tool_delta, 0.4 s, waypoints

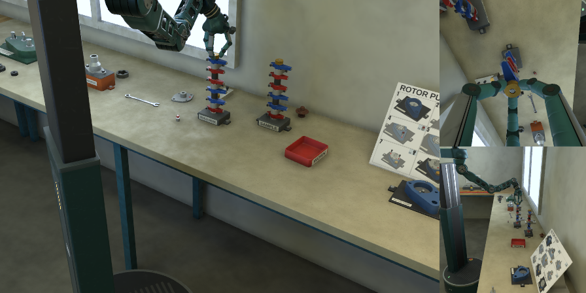R -1 760 1860, 0 100 0, -98 0 -20, 24, tips 0 -21 152, 17 10 152, -17 10 152. Base. Camera 1037, 1 53 85, 100 -2 0

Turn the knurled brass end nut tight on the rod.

R500500500500500581501t500499500i501500500m499500500 B500500500
